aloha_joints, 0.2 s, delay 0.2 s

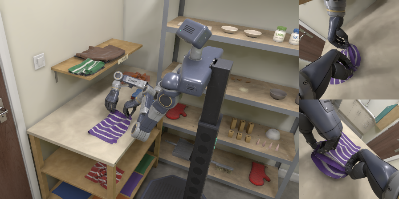R joints -9 45 4 54 37 -96 -85, 542 -25 865, 0 5 -100, -11 99 5, 0, tips 16 42 122, 21 56 125, 4 55 124, -13 53 122, -27 54 109. L joints -3 29 -64 95 -13 -100 76, 420 -36 865, 4 1 -100, -97 -23 -4, 3, tips 15 -39 124, 21 -57 125, 4 -58 125, -13 -53 122, -28 -54 109. Torso joints 611. Base. Camera -222 1259 1837, 31 -80 -50, -91 -40 7
[-0.057, 0.504, -1.111, 1.658, -0.232, -1.752, 1.321, 0.03, 0.015, -0.039, 0.124, 0.021, -0.057, 0.125, 0.004, -0.058, 0.125, -0.013, -0.053, 0.122, -0.028, -0.054, 0.109, -0.166, 0.783, 0.074, 0.934, 0.647, -1.681, -1.486, 0.00, 0.016, 0.042, 0.122, 0.021, 0.056, 0.125, 0.004, 0.055, 0.124, -0.013, 0.053, 0.122, -0.027, 0.054, 0.109, 0.611, 0.000, 0.000, 0.000]

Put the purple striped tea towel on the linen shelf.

[-0.061, 0.508, -1.107, 1.660, -0.228, -1.759, 1.320, 0.00, 0.016, -0.048, 0.120, 0.021, -0.051, 0.123, 0.004, -0.054, 0.124, -0.013, -0.051, 0.122, -0.027, -0.054, 0.109, -0.165, 0.785, 0.074, 0.937, 0.647, -1.686, -1.484, 0.00, 0.016, 0.048, 0.120, 0.021, 0.052, 0.123, 0.004, 0.055, 0.124, -0.013, 0.053, 0.122, -0.027, 0.054, 0.109, 0.611, 0.000, 0.000, 0.000]
